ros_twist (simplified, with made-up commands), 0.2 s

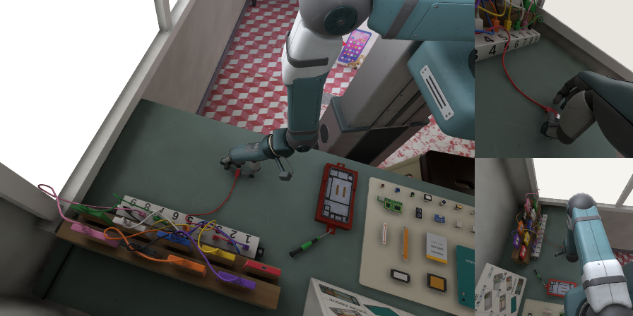R 8 -430 807, 15 -16 -97, -41 -91 9, 10, tips 17 30 107, 18 65 108, 6 44 74. Base. Camera 343 -538 1599, -43 13 -89, 14 99 7

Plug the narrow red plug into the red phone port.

twist: {linear: {x: 0.002, y: -0.003, z: -0.031}, angular: {x: 0.00, y: 0.00, z: 0.00}}
gripper: {position: 0.010}
thumb: {thumb_x: 0.000, thumb_y: 0.000, thumb_z: 0.000}
index: {index_x: 0.000, index_y: 0.000, index_z: 0.000}
middle: {middle_x: 0.000, middle_y: 0.000, middle_z: 0.000}
cmd_vel: {linear: {x: 0.000, y: 0.000}, angular: {z: 0.00}}
